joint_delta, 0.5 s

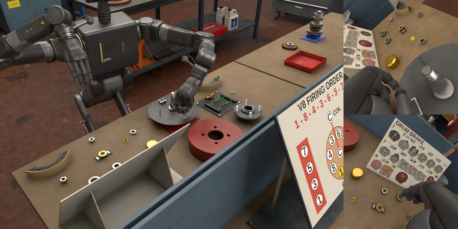R joints 130 64 -81 120 91 -96 57, 418 -260 1112, -1 0 -100, 100 -3 -1, 96, tips 15 -12 123, 21 106 124, 4 106 125, -13 107 122, -28 104 102. L joints 92 32 -75 74 106 -72 -42, 574 91 915, 0 0 -100, -15 99 0, 36, tips 14 -12 124, 16 -80 125, 6 -45 63, -10 -43 56, -22 -42 51. Torso joints 210. Base. Camera 1436 -537 1639, -68 44 -58, 56 83 -3

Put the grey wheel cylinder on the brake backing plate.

Rt500500500i500500500m500500500r500500500l500500500 L495500502499503505509485t501484498i501515498m500500500r500500500l500500500 B500500500
